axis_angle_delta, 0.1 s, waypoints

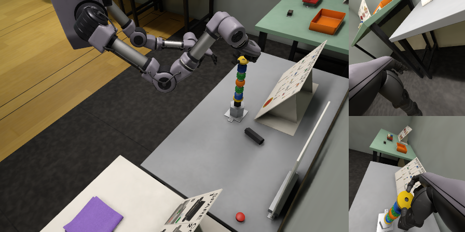R 612 -348 1042, -5 17 -98, 98 18 -2, 25, tips 15 20 109, 23 74 109, 5 44 63, -12 43 56, -28 40 51. L 613 171 668, 0 0 -100, -100 0 0, 96, tips 15 12 123, 26 -105 124, 5 -106 125, -16 -106 122, -40 -102 103. Base. Camera 194 -1187 1705, 8 68 -73, 97 -21 -8

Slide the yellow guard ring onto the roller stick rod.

right position: 0.0 0.0 -0.2; gripper: 1.0; thumb: 0.1 0.5 -0.1; index: 0.0 -0.5 -0.1; middle: 0.0 0.0 0.0; ring: 0.0 0.0 0.0; little: 0.0 -0.1 0.1
left position: 0.0 0.0 0.0
base: 0.0 0.0 0.0
